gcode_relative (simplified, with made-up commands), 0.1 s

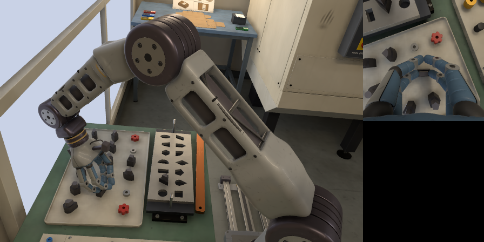R 731 -260 871, -44 15 -88, 31 95 0, 0, tips 19 -6 147, 18 8 147, -18 18 147, -18 -18 147. Base. Camera 576 342 1518, -7 -83 -56, -100 1 10

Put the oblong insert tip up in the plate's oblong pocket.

M100 (thumb) 0.0 0.6 -1.3
M100 (index) 0.0 -0.8 -1.8
M100 (middle) 0.0 -2.9 -1.2
M100 (ring) 0.0 2.9 -1.2
